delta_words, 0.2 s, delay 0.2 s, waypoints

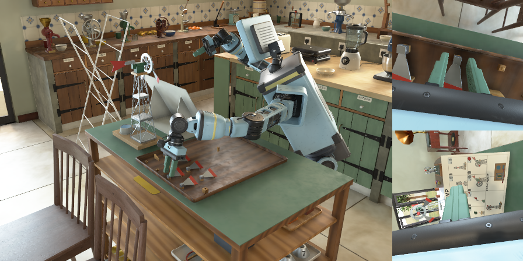R -6 471 2217, -84 44 -33, 27 85 44, 0. L -115 772 1363, -21 97 -15, -61 0 79, 31. Base. Camera 1692, 0 40 92, 100 1 0

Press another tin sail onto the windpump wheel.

R right 0 L left 3 down 10 near 2 tipleft 1 B500500500
